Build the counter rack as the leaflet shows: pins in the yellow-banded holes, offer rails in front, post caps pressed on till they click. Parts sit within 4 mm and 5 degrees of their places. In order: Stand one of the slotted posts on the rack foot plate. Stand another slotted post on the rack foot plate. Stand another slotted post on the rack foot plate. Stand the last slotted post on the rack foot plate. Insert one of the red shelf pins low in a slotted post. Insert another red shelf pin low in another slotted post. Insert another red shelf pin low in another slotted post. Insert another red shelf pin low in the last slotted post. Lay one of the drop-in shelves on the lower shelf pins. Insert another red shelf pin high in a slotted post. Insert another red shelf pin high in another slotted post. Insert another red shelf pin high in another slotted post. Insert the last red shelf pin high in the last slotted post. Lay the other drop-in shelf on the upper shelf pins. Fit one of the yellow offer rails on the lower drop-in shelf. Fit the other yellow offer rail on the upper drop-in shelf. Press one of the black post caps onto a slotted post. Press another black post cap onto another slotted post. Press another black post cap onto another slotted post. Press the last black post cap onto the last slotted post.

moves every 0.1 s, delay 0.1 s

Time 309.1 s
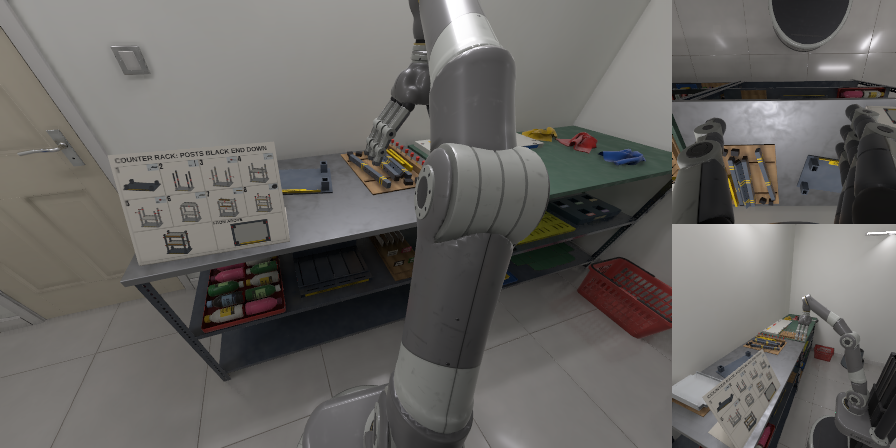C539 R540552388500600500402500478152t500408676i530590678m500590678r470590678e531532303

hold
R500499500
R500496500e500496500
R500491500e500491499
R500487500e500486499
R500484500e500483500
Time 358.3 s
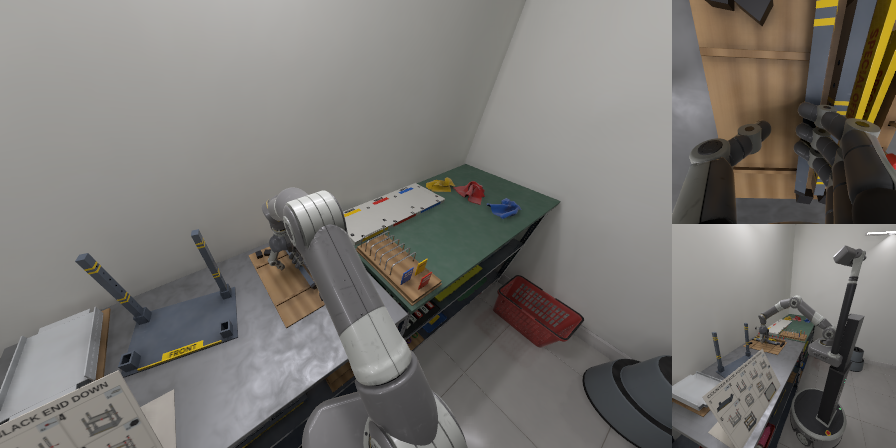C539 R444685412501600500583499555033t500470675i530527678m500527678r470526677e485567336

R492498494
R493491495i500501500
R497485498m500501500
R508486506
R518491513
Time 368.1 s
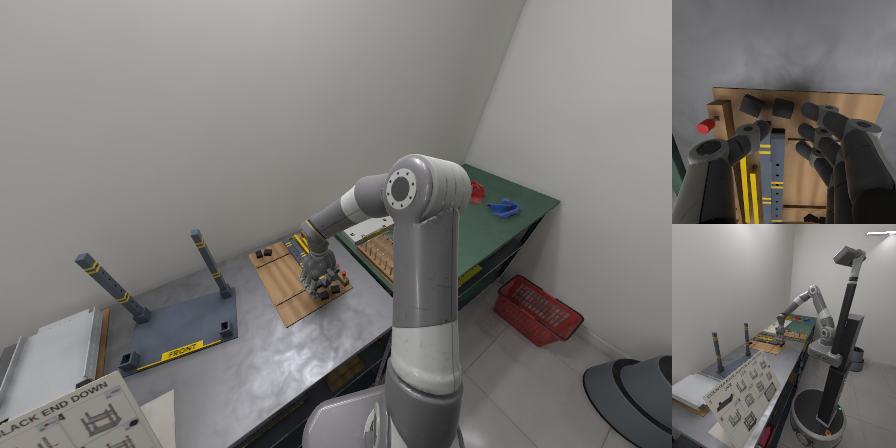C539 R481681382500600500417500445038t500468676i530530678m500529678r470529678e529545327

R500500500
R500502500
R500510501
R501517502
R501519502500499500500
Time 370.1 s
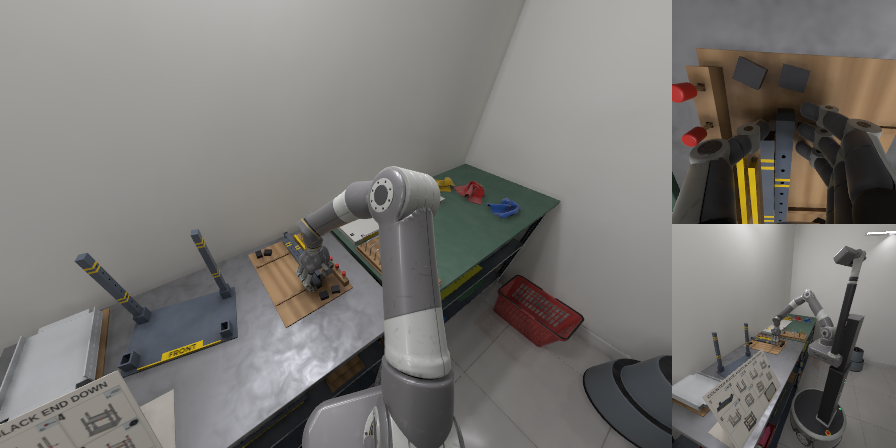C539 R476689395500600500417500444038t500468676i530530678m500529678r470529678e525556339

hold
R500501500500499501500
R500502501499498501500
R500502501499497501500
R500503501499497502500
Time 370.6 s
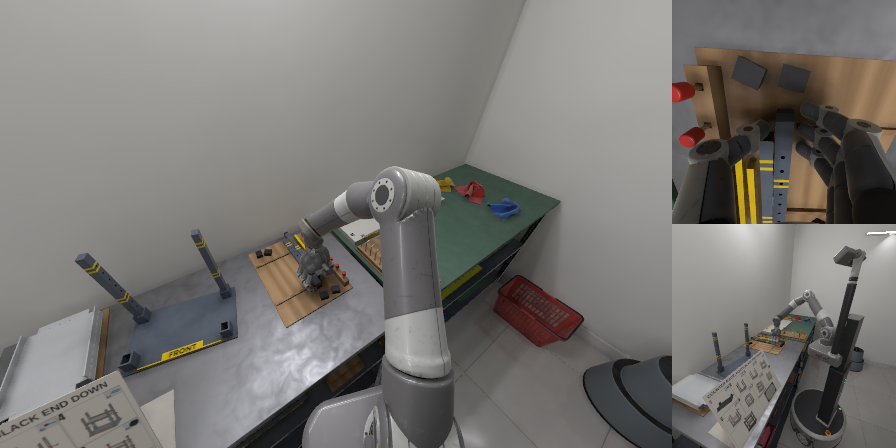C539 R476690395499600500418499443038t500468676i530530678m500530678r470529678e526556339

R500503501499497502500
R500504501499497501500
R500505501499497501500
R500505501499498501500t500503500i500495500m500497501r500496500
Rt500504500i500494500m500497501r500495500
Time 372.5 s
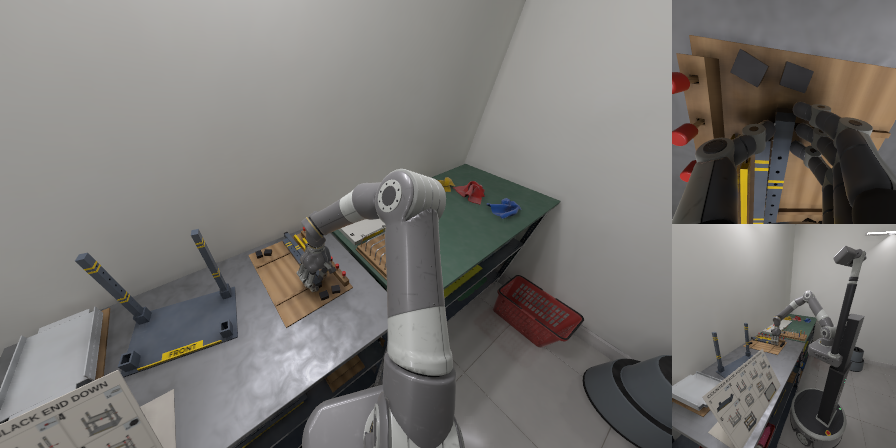C539 R475690395495600497422494437026t500477675i530520678m500526677r470520678e530558341

Rt500510497
Rt500509497m500497500
Rt500508497
Rm500497501
Ri500493498
hold
R502503501500500499500m500498500
R501497501498500498500t500507497
R501490501496500496500
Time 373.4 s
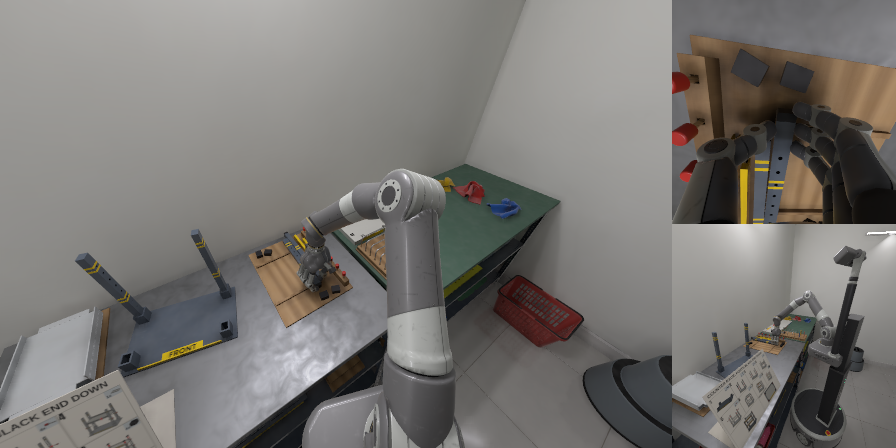C539 R475690395495600497422494437023t500478675i530520678m500524677r470520678e529558341

R500484501495500496500t500507498i500494498m500499500
R500482501495500496500r500495499
R499483501495500496500
R499486501495500496500
R500492500
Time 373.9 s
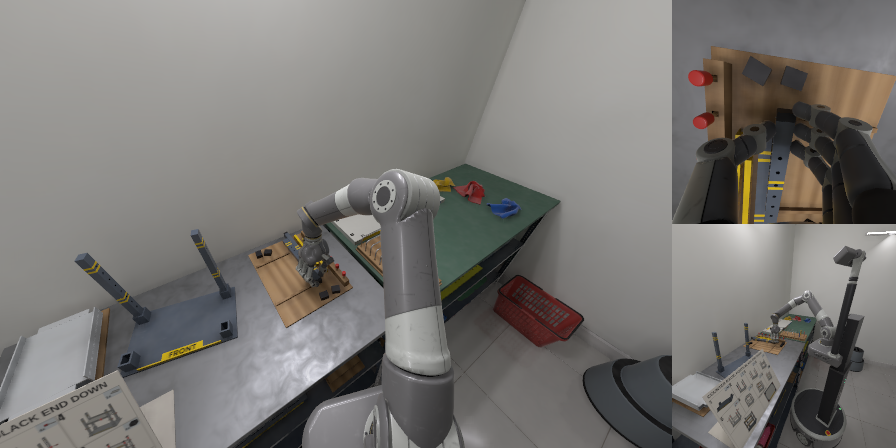C539 R475683396501599488422493437023t500477675i530519678m500523677r470520678e526558341

R500497500t500507498i500495499
Rt500506498
hold
R499500499m500500501r500496498
R492499494t500505498i500496498
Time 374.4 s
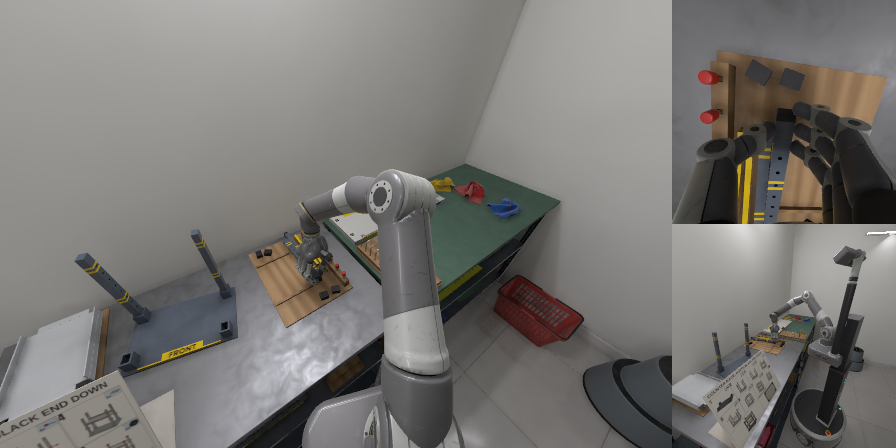C539 R476681396503599485422493437023t500477675i530520678m500524677r470520678e526559341

R484499489
R480499486m500499499r500497499
R481500487i500496499m500498499r500497500
R486504490502500501500t500505499m500497499e498499500
R492509494504501503500t500506499m500496499e503499500
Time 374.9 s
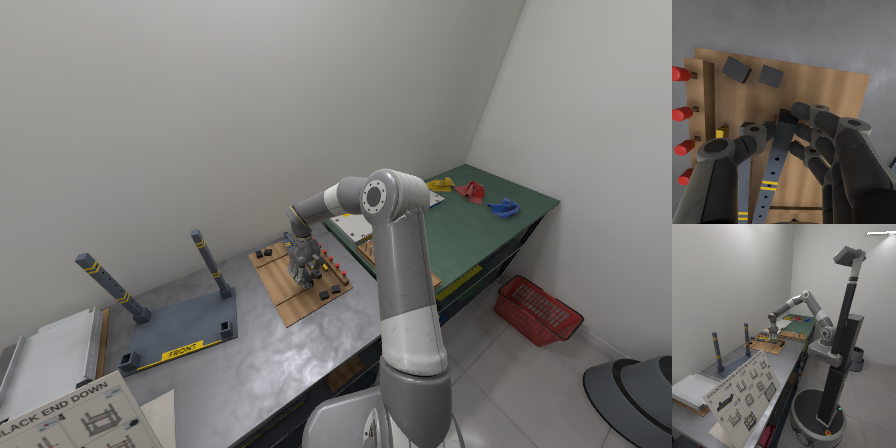C539 R468681390503599485422493438024t500478675i530517677m500525678r470519677e522558340

R498513497504501504500t500505499
R500514499505500504500m500495499r500497499
R500514499505499503500t500504499i500500501m500497500
R501512499505500503500t500503500i500501501r500498500
R501507500503500502500t500502499m500498499r500499500
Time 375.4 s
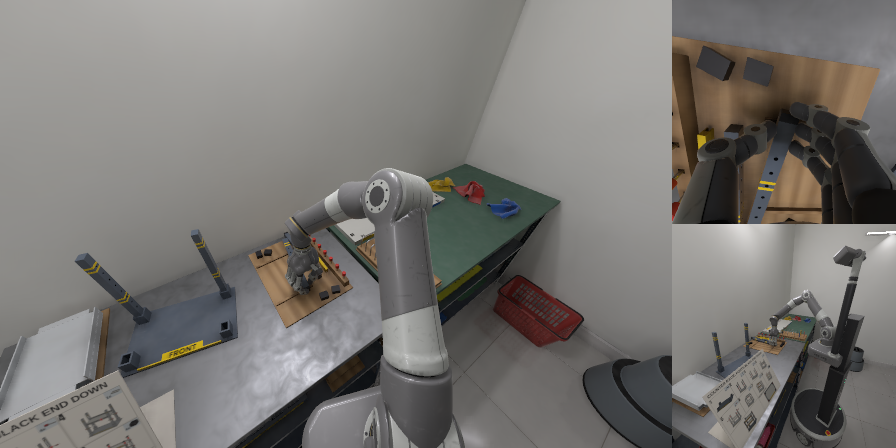C539 R465688389498600494422494437023t500478675i530516677m500525678r470518677e523557340

Rt500501500i500501500m500498499
Rt500500499i500502500r500499500
R500501500t500499500
Rm500499500r500499500
Rt500501500i500499500r500500499
Rt500501500i500499500m500501500r500501500
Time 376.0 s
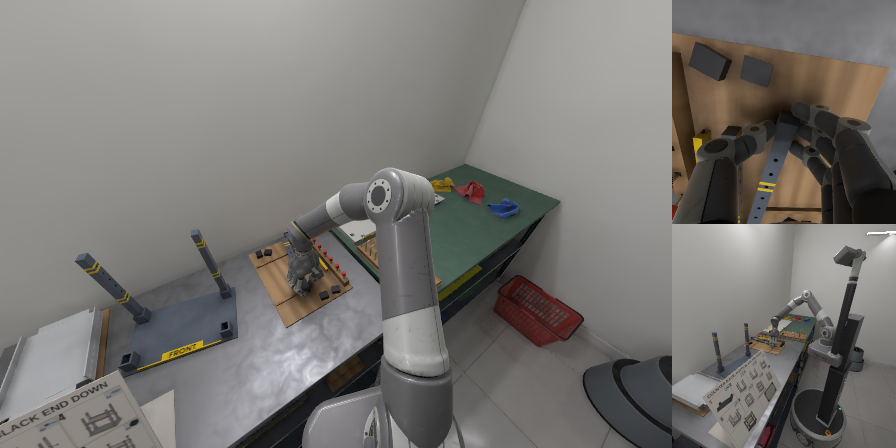C539 R465689389496600496422495437025t500477675i530518678m500526678r470518678e524557340

Rt500499500i500501500m500502500r500502500
Rt500497500i500503500m500504500r500504500
Rt500495500i500505500m500505500r500505500
Rt500494500i500508500r500507500
Ri500507500m500499500
Rm500497500
hold
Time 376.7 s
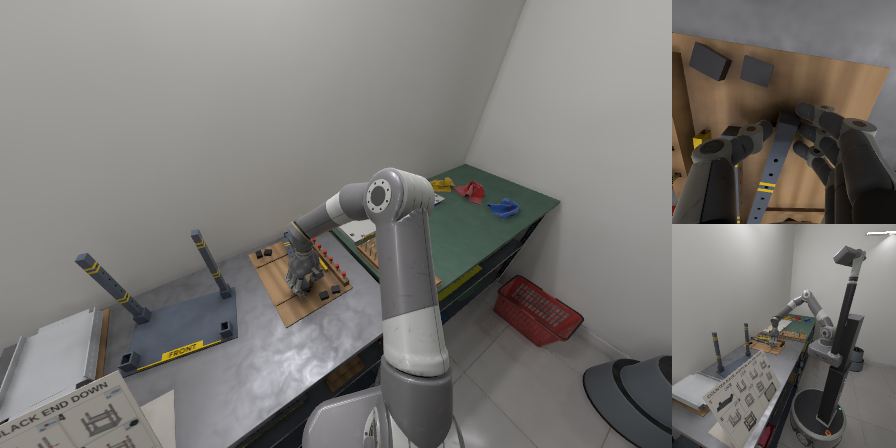C539 R465689389496600496422495437036t500472675i530525678m500531678r470526678e524557340

hold
hold
R500498500
R500488500
R500478500
R500474500
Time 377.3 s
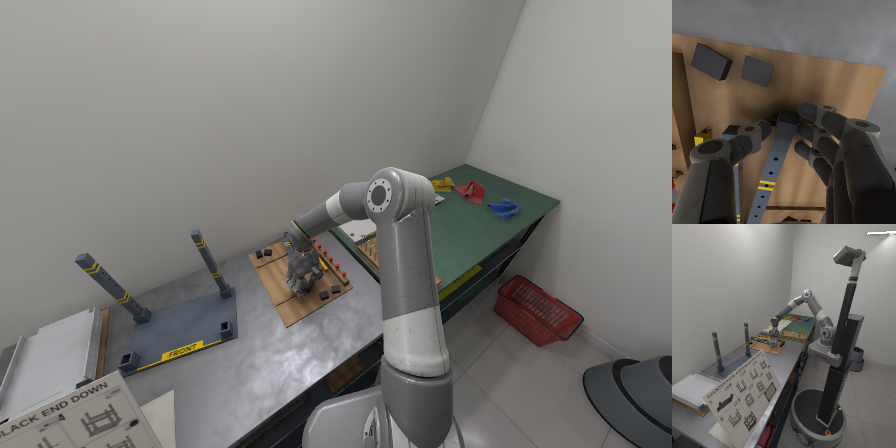C539 R465687389496600496422495437034t500471675i530527678m500528678r470527678e524556339

R500478500
R500487500
hold
hold
hold
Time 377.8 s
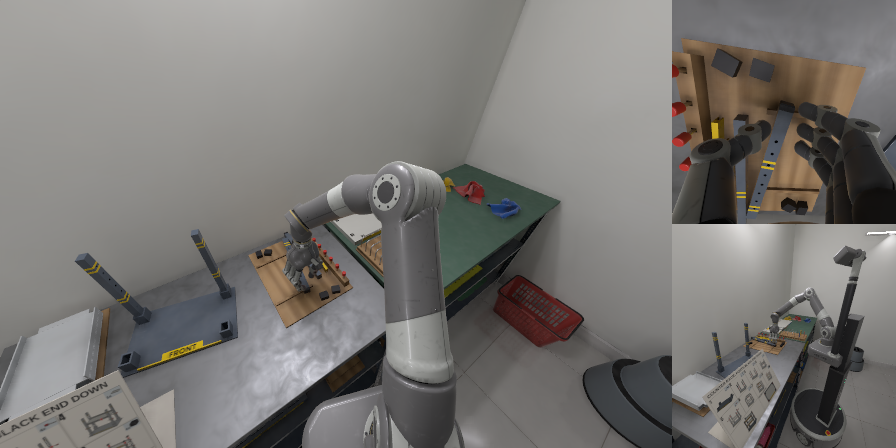C539 R465678389496600496422495437034t500471675i530527678m500528678r470527678e525552335

R499494501500505500500
R498488503500511499500
R496490505500518499500
R495497507500523499500
R495501508500525498500
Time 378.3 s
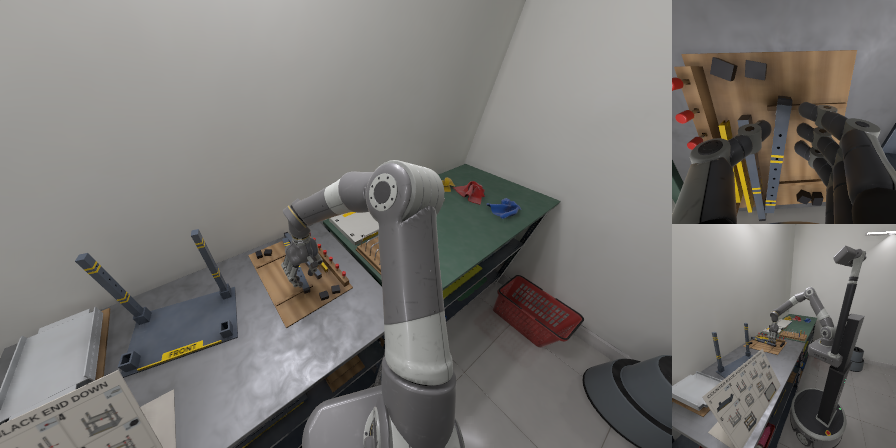C539 R464675390496600497411495455034t500471675i530527678m500528678r470527678e524550333

R495502508500526498500
R495503508500526498500
R495504508500526498500
R495503508500526498500
R495503508500525498500
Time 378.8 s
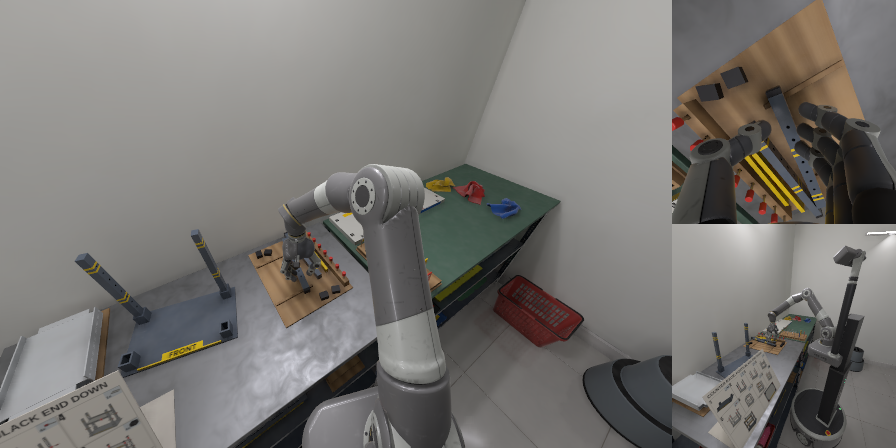C539 R462676395499600498400499503034t500471675i530527678m500528678r470527678e516552334

R495502509501525498500
R496502510501526498500
R496501509500526497500
R496501510500526497500
R495501510500526497500
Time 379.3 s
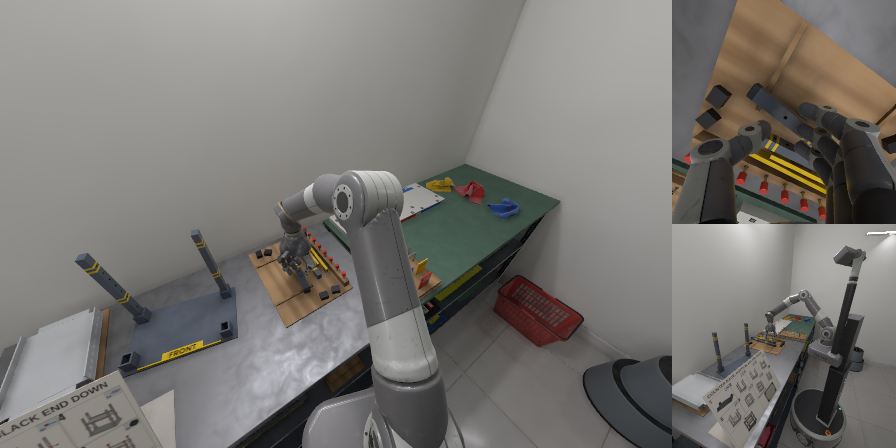C539 R459677400503600497414504551034t500471675i530527678m500528678r470527678e509555336

R496501510501525497500
R496500509501525497500
R496500509500526497500
R496500510500526497500
R496500510501525497500e491509505
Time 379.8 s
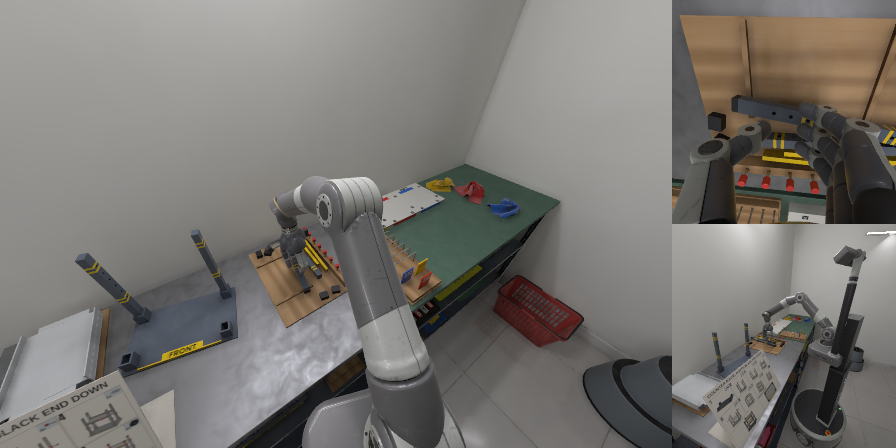C539 R457678405507600495450508586034t500471675i530527678m500528678r470527678e501559337

R496499509501525497500
R497499508501526497500
R496499508502526497500
R496499508501525497500
R496498508501525497500
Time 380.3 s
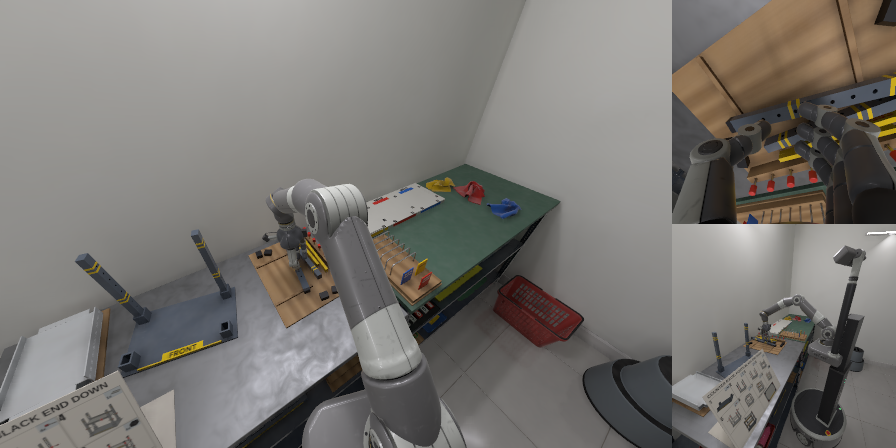C539 R455677410510599493498507600034t500471675i530527678m500528678r470527678e495564339

R496498508501525497500
R496498507501526497500
R496497507501526497500
R496497506500525497500
R496497506500525497500
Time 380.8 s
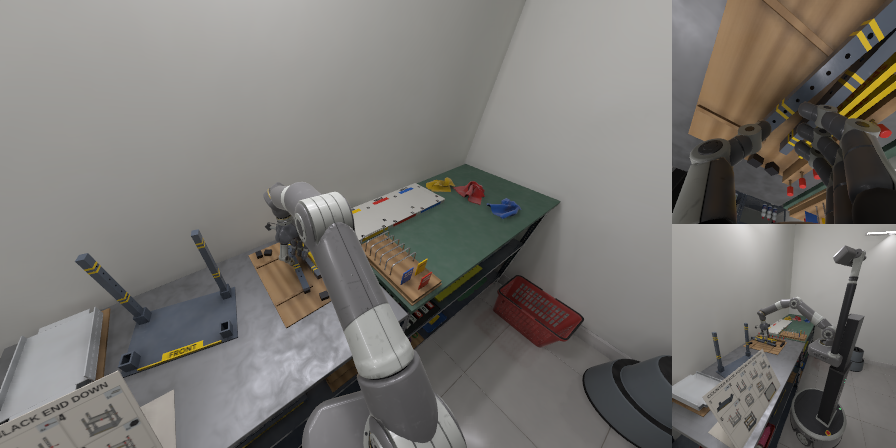C539 R453676414511599489546505589034t500471675i530527678m500528678r470527678e489570341

R496498506500526497500
R496498506500526497500
R497500505500525497500
R497503505500523497500
R497508504499518498500
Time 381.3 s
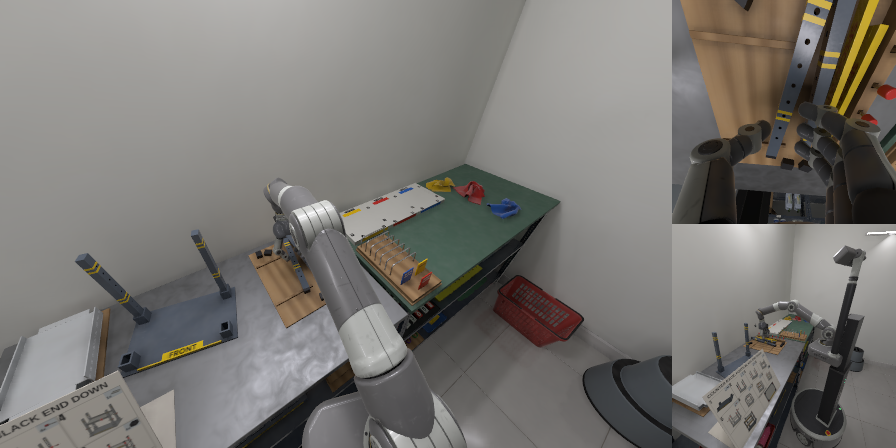C539 R451675417510598483583501556034t500471675i530527678m500528678r470527678e485578344

R498511503500512499500
R500508502
R501502500500501500500
hold
hold
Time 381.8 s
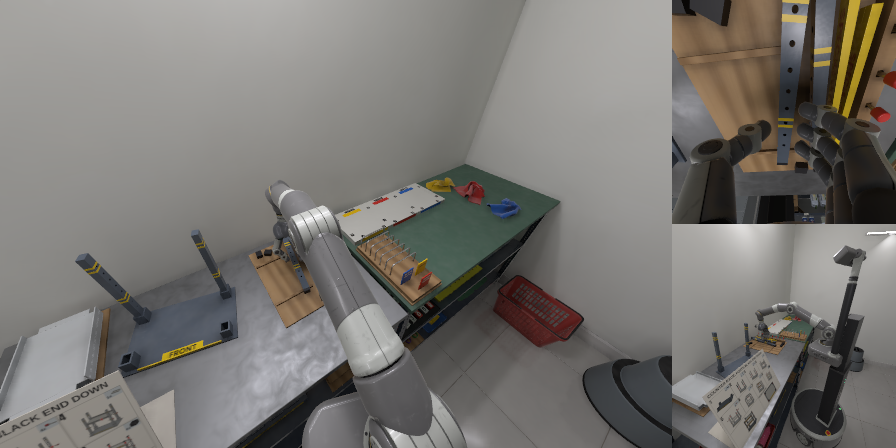C539 R450679418509598481590500543034t500471675i530527678m500528678r470527678e484583346

R500508500500500500500
R500515499
R500518499500501500500
R499515499
R496509497
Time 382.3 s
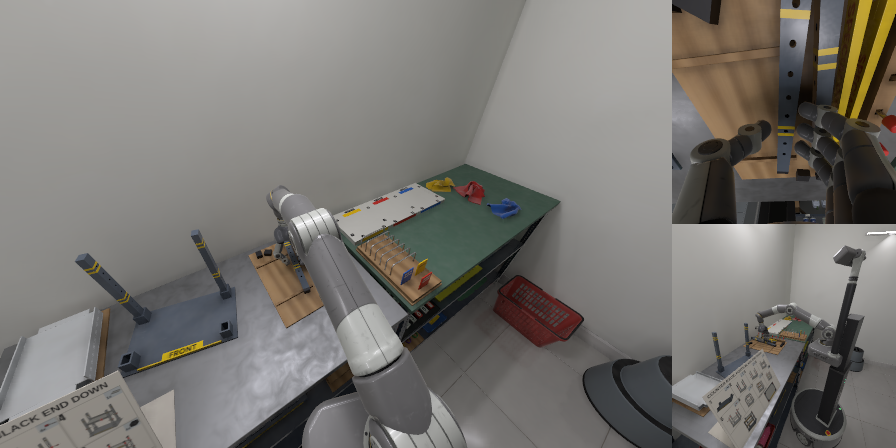C539 R450685418509598481591500542034t500471675i530527678m500528678r470527678e483585346

R492503496
R490500495
R491501496
R495504498
R499507499
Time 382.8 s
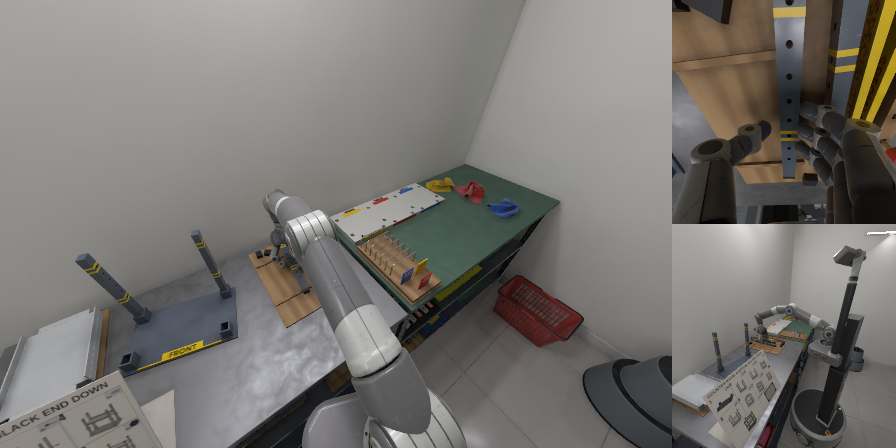C539 R446687416509598481591500542034t500471675i530528678m500528678r470527678e481586346

R502508500
R502507501m500499500
hold
hold
Rt500503500i500496500m500496500r500501500
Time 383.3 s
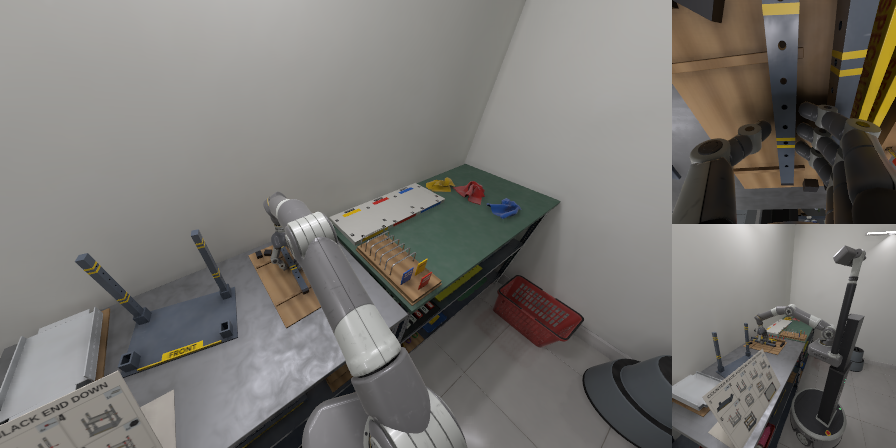C539 R447690416509598481591500542034t500471675i530528678m500528678r470528678e481588346

Rt500504500i500495500m500495500
Ri500495500m500495500
Rt500504500i500495500m500499500
Rt500504500i500495500m500501500
Rt500504500i500495500
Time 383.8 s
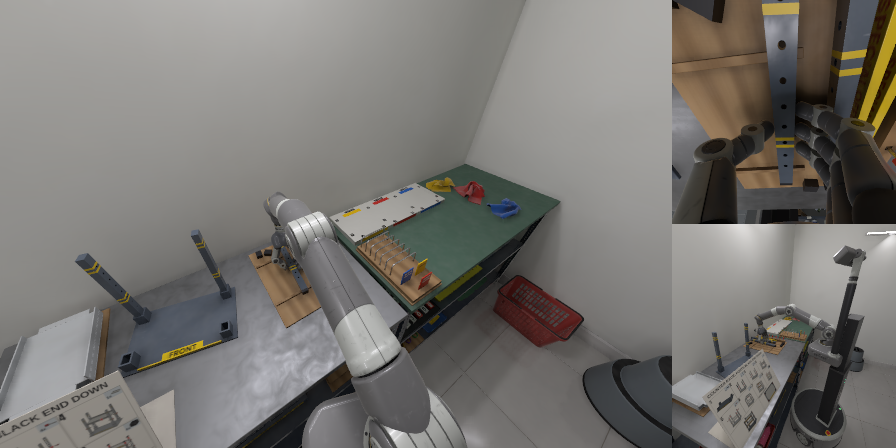C539 R447690416509598481591500542026t500475675i530522678m500524678r470529678e481587346

Rt500504500i500500499
Rt500503499i500497499m500497499r500498500
Rt500511496i500493498m500492498r500494499
Rt500518492i500488496m500488496r500489497
Rt500519492i500487496m500488496r500490497
Rt500519492i500487495m500488496r500490497
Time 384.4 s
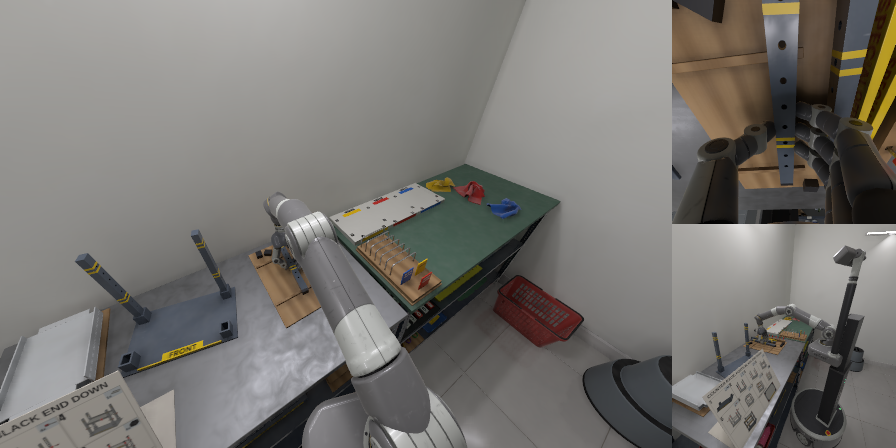C539 R447690416509598481591500542021t500479675i530520678m500523678r470526677e481587346

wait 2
Rt500519492
hold
R500499500
R500493500
R500487500
R500485500
R500487500
R500492500
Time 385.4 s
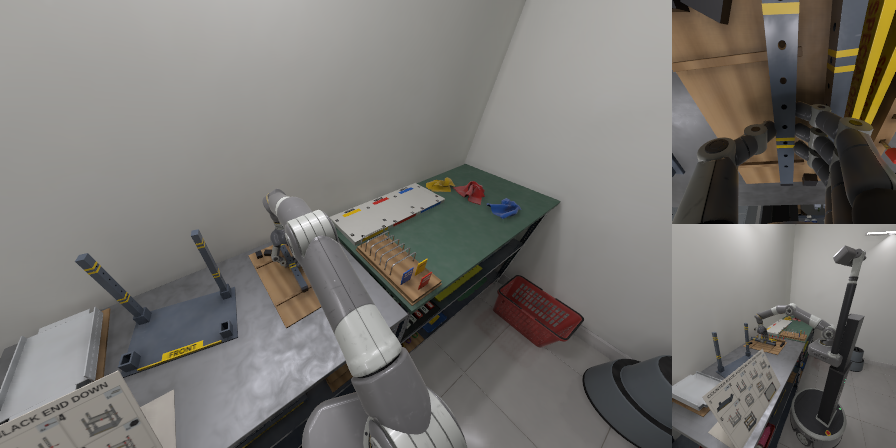C539 R446686416509598481591500542020t500479675i530520678m500523678r470525677e481585346

hold
hold
hold
R500487497500499502500
R498475494501498504500
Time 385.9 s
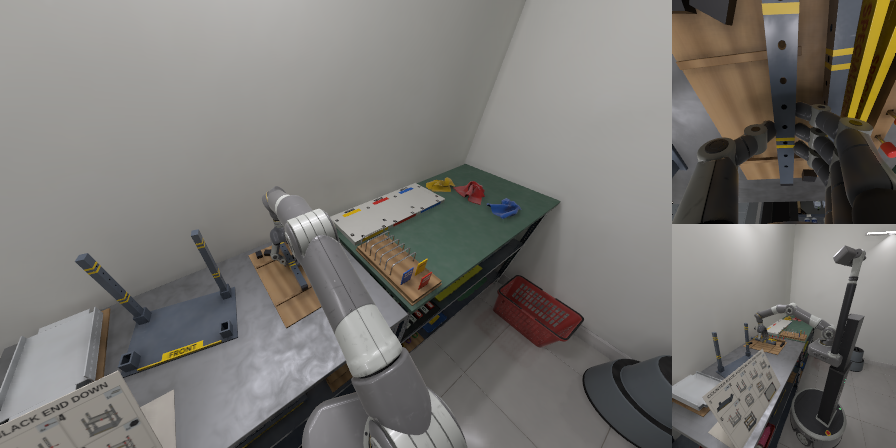C539 R447684416508598481591500542020t500479675i530520678m500523678r470525677e482585345

R497466491501497508500
R496464488501496511500
R495462486502495513500
R494461484502494514500e527462484
R494459482501493515500
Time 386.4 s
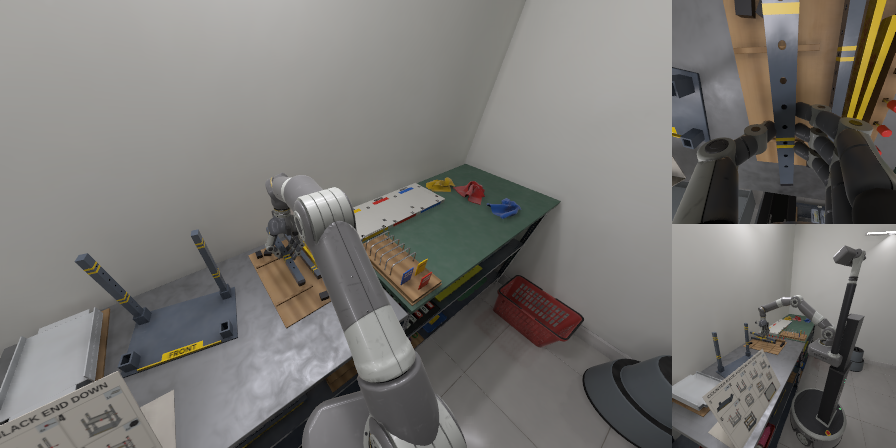C539 R443665410491598484586516549020t500479675i530520678m500523678r470525677e489567338

R494459482501493516500
R493460481502493517500
R492462479502493517500
R490464477502492517500
R489468475502492517500
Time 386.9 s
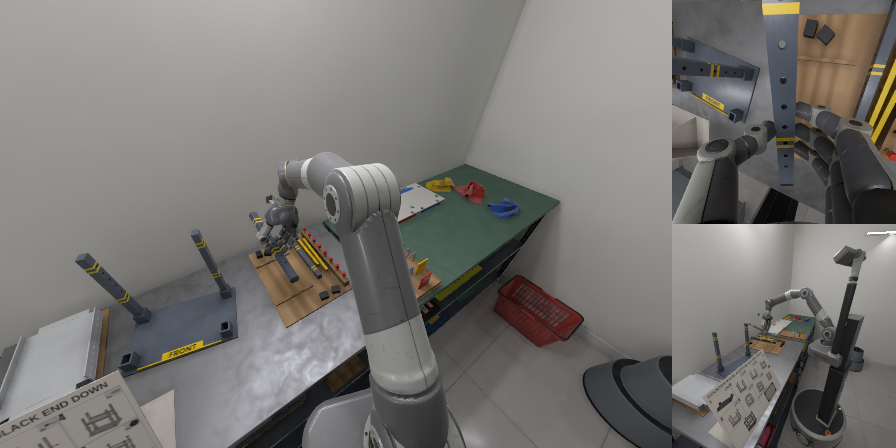C539 R439643399464592486570537561020t500479675i530520678m500523678r470525677e505548327

R487472472502492516500
R485476468502491516500
R482483464502490516500
R481489461502491515500
R478495459502491515500
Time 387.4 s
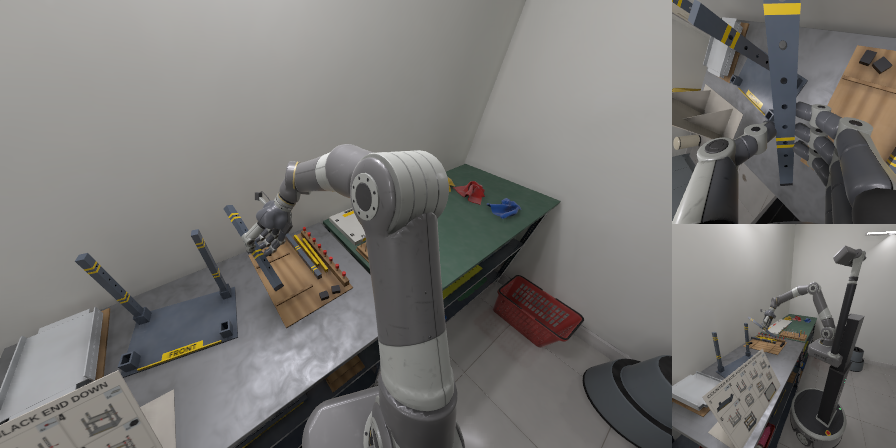C539 R429631382441579482545551574020t500479675i530520678m500523678r470525677e515539316

R475499457502490515500
R472501458503491514500
R470501460503492514500
R468500463503492514500
R465499466503493515500
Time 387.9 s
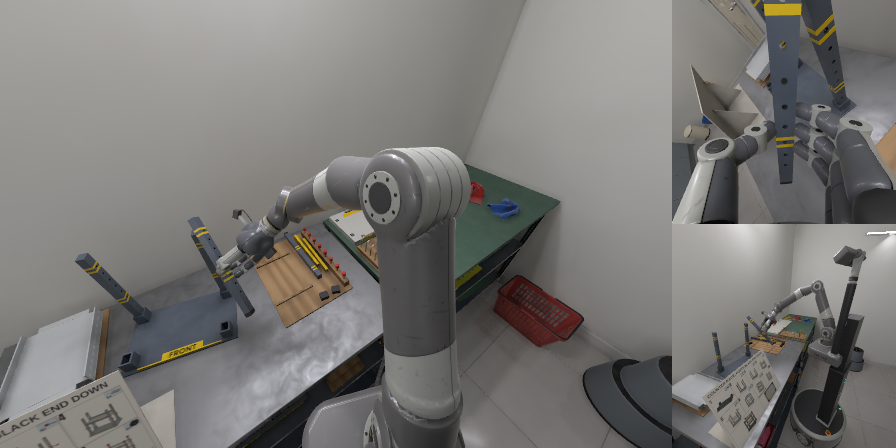C539 R414630359425562475517554582020t500479675i530520678m500523678r470525677e518535311

R462498469503494515500
R460497471503494515500
R458497475504494514500
R456499478505495514500
R455501480506495513500
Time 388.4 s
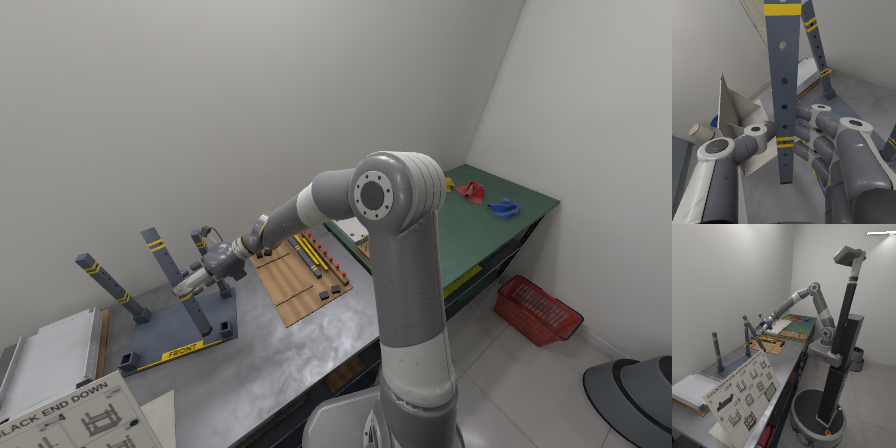C539 R391628343415542469493549587020t500479675i530520678m500523678r470525677e515539317

R455503482507496512500
R453504485508496512500
R451507487509496511500
R450510490511497511500
R449511491512497510500e473536525
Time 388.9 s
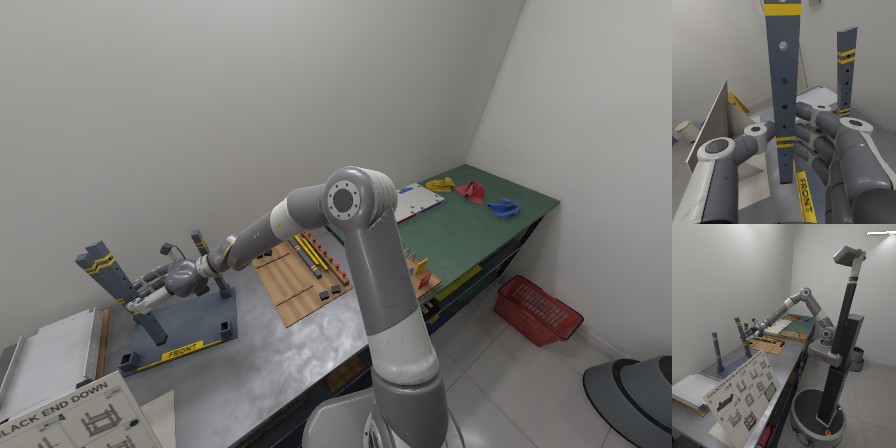C539 R365631334410528466476531592020t500479675i530520678m500523678r470525677e505552331

R451515493512498509500e471538522
R456518494511498509500
R469520495508499507500
R482518497505500504500
R493510499
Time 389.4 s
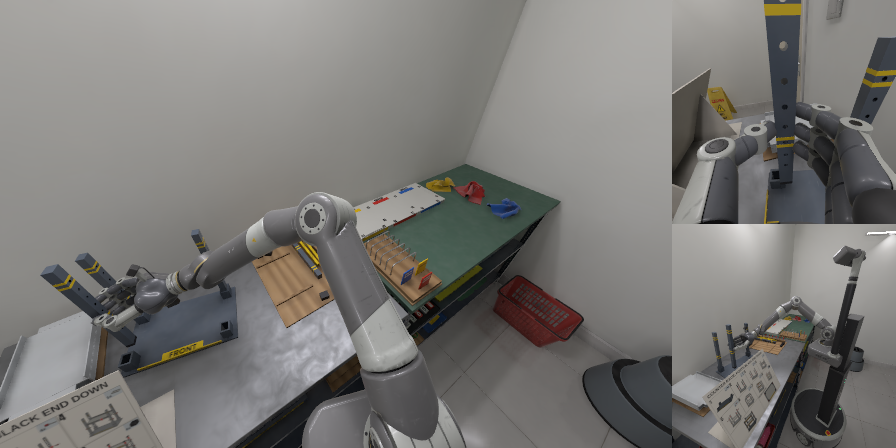C539 R344640331408521467468509594020t500479675i530520678m500523678r470525677e491571342

R498504500
hold
hold
R497501488500501500500
R494503477501502499500
